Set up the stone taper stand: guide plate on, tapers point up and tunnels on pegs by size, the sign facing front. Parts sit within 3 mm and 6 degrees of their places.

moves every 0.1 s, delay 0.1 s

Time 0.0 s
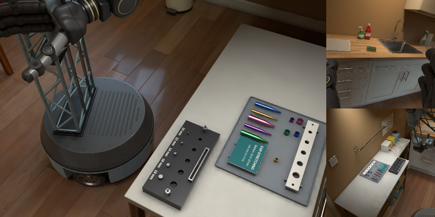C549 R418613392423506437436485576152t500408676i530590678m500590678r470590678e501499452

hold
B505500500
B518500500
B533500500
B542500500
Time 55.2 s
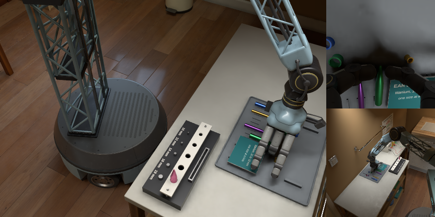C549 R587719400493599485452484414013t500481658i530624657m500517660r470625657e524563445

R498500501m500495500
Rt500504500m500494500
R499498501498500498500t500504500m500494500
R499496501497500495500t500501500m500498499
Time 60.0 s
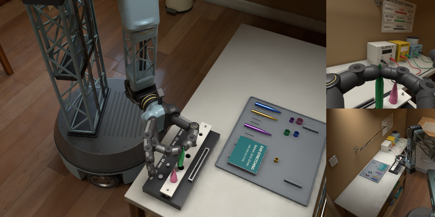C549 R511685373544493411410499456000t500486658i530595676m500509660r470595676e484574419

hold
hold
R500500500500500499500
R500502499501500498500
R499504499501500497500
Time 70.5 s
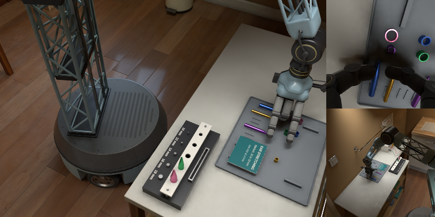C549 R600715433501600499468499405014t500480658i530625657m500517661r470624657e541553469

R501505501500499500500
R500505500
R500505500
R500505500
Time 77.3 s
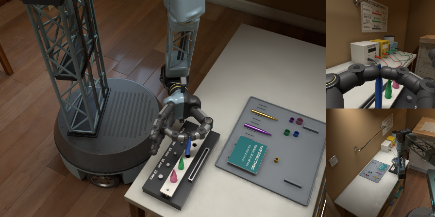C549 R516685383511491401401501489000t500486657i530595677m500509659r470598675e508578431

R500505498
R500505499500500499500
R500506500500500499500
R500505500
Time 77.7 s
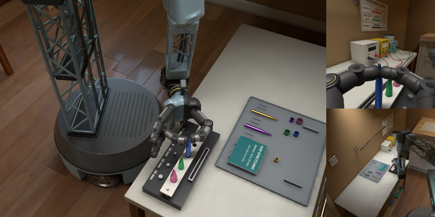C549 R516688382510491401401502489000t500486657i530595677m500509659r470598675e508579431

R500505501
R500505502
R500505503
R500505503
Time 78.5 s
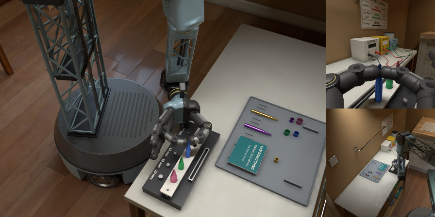C549 R516692384510491401401503489000t500486657i530595677m500509659r470598675e508584431

R500506502
R500506501
R500506501
R500506501
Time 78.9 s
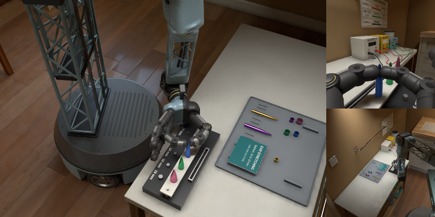C549 R516694384510491401401503489000t500486657i530595677m500509659r470598675e509587431

R500506500
R500505499
R500505499
R500505500
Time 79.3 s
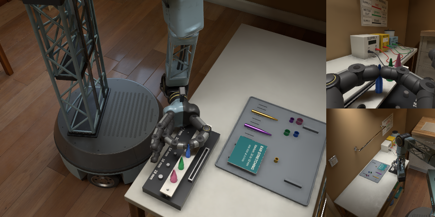C549 R516697384510491401401503489000t500486657i530595677m500509659r470598675e509589431

hold
R500500500
hold
hold
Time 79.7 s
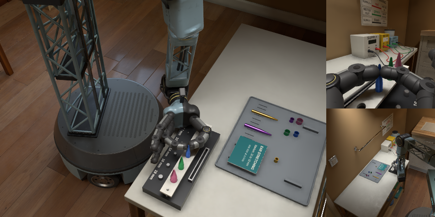C549 R516697384510491401401503489000t500486657i530595677m500509660r470598675e509590431

hold
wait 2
R500499501t500504498m500495497
Rt500501499m500498499
R500498501t500499500m500501500
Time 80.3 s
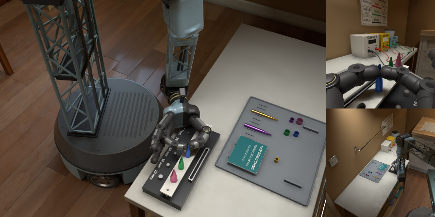C549 R516697384510492401401503489000t500486657i530595677m500509660r470598675e509590431

R500497500
R500493500t500499500m500501500
R500489500t500497500i500509496m500504500r500508496
R501485501502500501500t500494500i500517491m500507500r500516491
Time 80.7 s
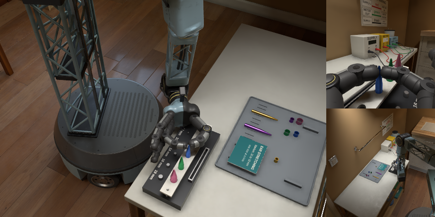C549 R516696384510492401401503489001t500485657i530595677m500510660r470598675e509588431

R503485503504499502500t500495500i500521487m500507500r500516490
R505488506507498503500i500519487r500511492
R508492508510498503500i500513490r500505496
R511495509514497504500t500500501i500509493r500514489
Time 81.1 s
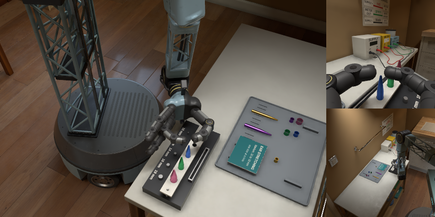C549 R517691385512498401401501488013t500480657i530615665m500517660r470612668e509579431

R513497511517496506500
R515497513519494507500i500505496
R518497515522492507500r500505496
R518497515523491507500i500502498
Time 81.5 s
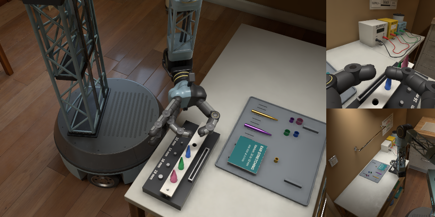C549 R523690390517520404402497482014t500480658i530623659m500517660r470623659e508562433

R518497516523490507500
R518497516523489507500
R518497515523489506500
R518497514523488505500
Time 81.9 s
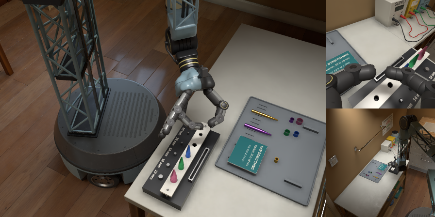C549 R531690397525551418405495468014t500480658i530625657m500517660r470625657e502540437

R519497514523487504500
R519498513523486504500
R521499513522485504500
R525501512521484505500
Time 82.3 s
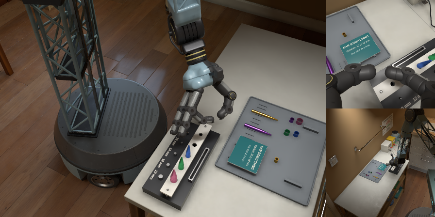C549 R538690403533575443413501451014t500480658i530625657m500517660r470625657e493524440

R529503512520484506500
R534507510518483509500
R538510508516483510500
R537511505510487511500
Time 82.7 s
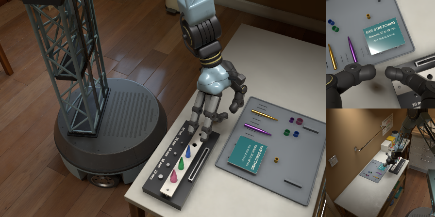C549 R550692409535590473425509434014t500480658i530625657m500517660r470625657e491520442

R531511502505491511500
R528510502502492511500e550512527
R526511501501492511500e546516525
R528513499500492513500e548520528
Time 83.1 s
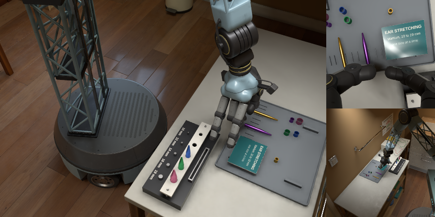C549 R564696411523596488435506424014t500480658i530625657m500517660r470625657e509525450

R532514500499492514500e549526529
R533515499498492514500e546530528
R530516498498493514500e541534525
R523520499499494511500e533535518
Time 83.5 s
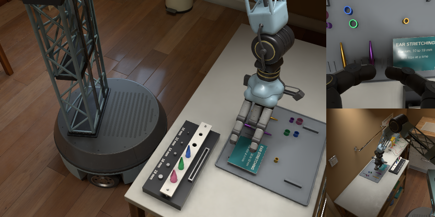C549 R576702411506599489445495417014t500480658i530625657m500517660r470625657e527535461

R517524500499496507500e524534510
R508523500500498504500e514526504
R502517499
R501509500
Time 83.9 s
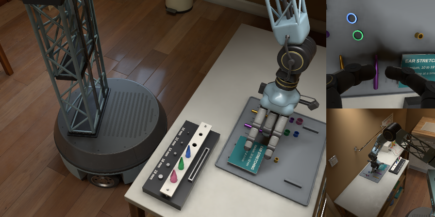C549 R583711411495599489451488414014t500480658i530625657m500517660r470625657e537549465

R500504501
hold
hold
hold
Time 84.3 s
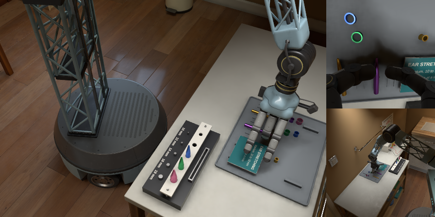C549 R583713411495599489451488414014t500480658i530625657m500517660r470625657e538551465

R501501500
R501503501500499500500
R502505501
R502505501
R502505501
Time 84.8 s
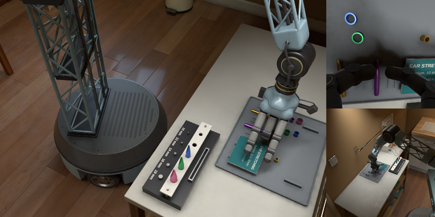C549 R584715411495599489452488413014t500480658i530625657m500517660r470625657e539552465

R501505500
R501505500500499500500
R500505500
R500505500
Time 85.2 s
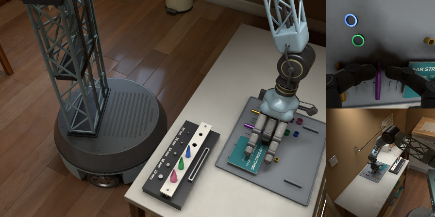C549 R584717411495599489452488413014t500480658i530625657m500517660r470625657e539554465

R499505500
R499505500
R499505500
R500499500
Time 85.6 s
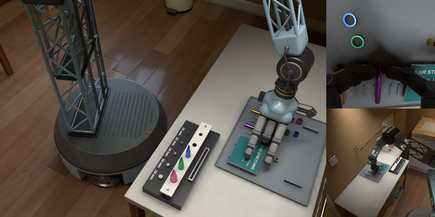C549 R584719411495599489453488413014t500480658i530625657m500517660r470625657e539556465

hold
hold
hold
R500500500
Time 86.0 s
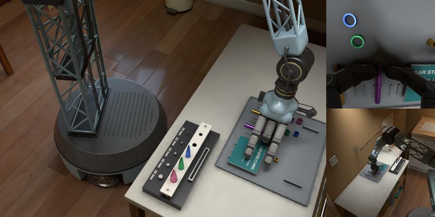C549 R584719411495599489453488413014t500480658i530625657m500517660r470625657e539556465

hold
Rt500502500m500499501
Rt500505500m500496501
R499500501m500495500
Rt500505500m500495500
R499499501499500499500t500504500m500494500
R499498501498500497500t500504500m500495500
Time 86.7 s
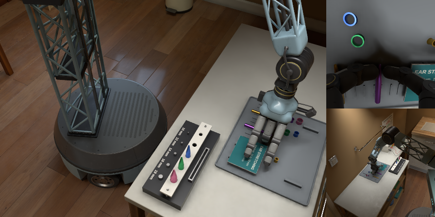C549 R584719411495599489453488413005t500485658i530625657m500513660r470625657e539555465

R498496501497500495500t500504500m500495500
R498493501495500491500t500500499m500499499
R497490501493500487500t500501498i500497502m500496497r500497502
R496488502491500484500t500503496i500493506m500493495r500493506
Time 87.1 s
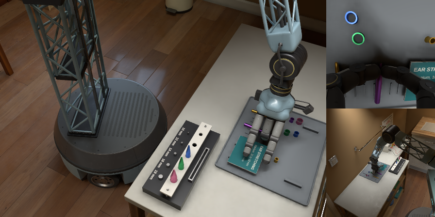C549 R584717411502599484452487413000t500487659i530625657m500510661r470625657e539551466

R494487503490500482500i500493506r500493506
R493486504489500480500t500505497i500492506m500492496r500492506
R492486505489500479500i500492506r500492506
R491487505489500479500i500492506r500492506
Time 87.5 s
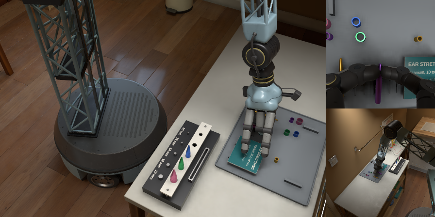C549 R582712412526592471449488415000t500486658i530617663m500509660r470617663e535541466

R490489505489501479500i500492505r500492505e492502489
R490490506489500479500i500492505r500492505e495510488
R489491506489500479500i500492505r500492505
R488492506489500480500i500492505r500492505
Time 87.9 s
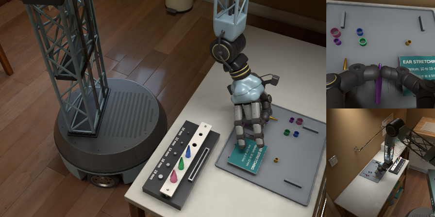C549 R579706414551575458445490417000t500486658i530607670m500509660r470607670e531541462

R489494506490500481500i500492504r500493504
R493495504493500487500
R497494502
R500493500499500498500i500496501r500498501
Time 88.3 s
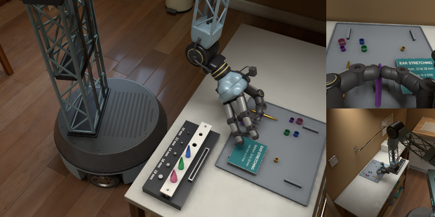C549 R575703416567555449443493418000t500487658i530598675m500509660r470599675e530549456

R500494500
R500497499
hold
hold
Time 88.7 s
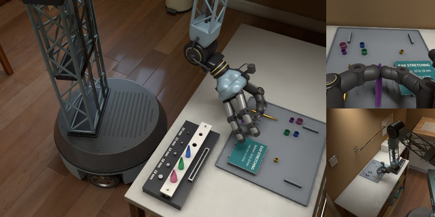C549 R575700416568553449443493418000t500487658i530594676m500509660r470598675e529548456

R499494500
R498488499500501499500
R494483495499504497500
R490482490498507496500
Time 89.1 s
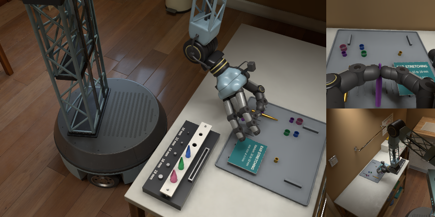C549 R574697416568552448442494419000t500487658i530594676m500509660r470598676e528546456

R485485485497510494500
R480489482496513492500
R474491479494516491500e498513492
R470490476493519490500e499516492
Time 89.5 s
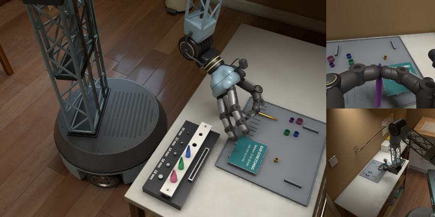C549 R567691409563544436430496429000t500487658i530594676m500509660r470598676e526544454

R463489478491521490500
R458489482489522491500
R452489490488522492500
R447489496488522493500
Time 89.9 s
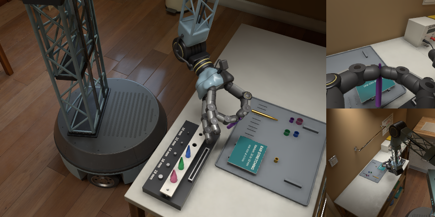C549 R551686400546527415412499452000t500487658i530594676m500509660r470598676e525551450

R447490499488521495500
R452492500488520497500
R460495499489517498500
R469499497490513498500
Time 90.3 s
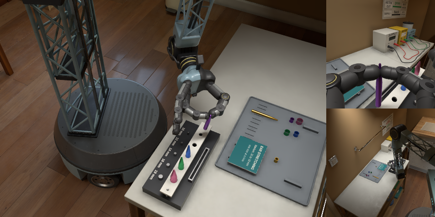C549 R529681399521510403402500479000t500487658i530594676m500509660r470598676e523560445

R480505491489508498500e510529502
R490510486489505498500e519533511
R498511488491502499500e519529513
R500509491494501499500e513522510
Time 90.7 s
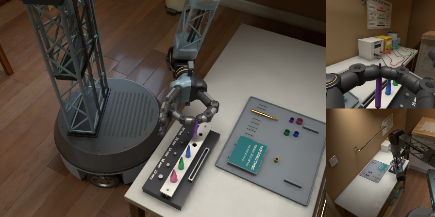C549 R522683395511495401401500489000t500487658i530594676m500509660r470597676e526571445

R500504495e508511507
hold
hold
hold
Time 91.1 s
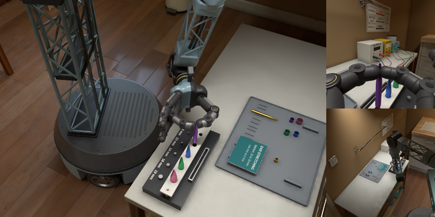C549 R522685393511492401401500489000t500487658i530594676m500509660r470597676e530577448

R500501499
R500502499e504502504
R500504499e508505508
R501505499e510506510
R501505499500501501500e510505510
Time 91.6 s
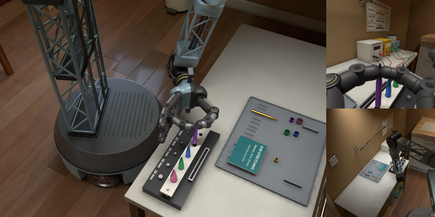C549 R522686393511492401401500489000t500487658i530594676m500509660r470597676e531578450

R500505500e510508511
R499506501e510508511
R500506501500500500500e510507511
R500504500e510506509
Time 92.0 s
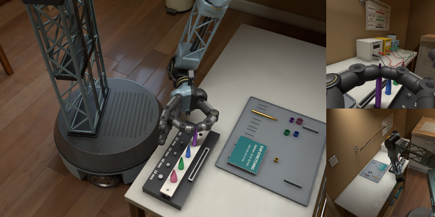C549 R522688393511492401401499489000t500487658i530594676m500509660r470598676e536580454

R500505501e507506508
R500505502e502505502
R499506502e501506501
R499505501e500505500
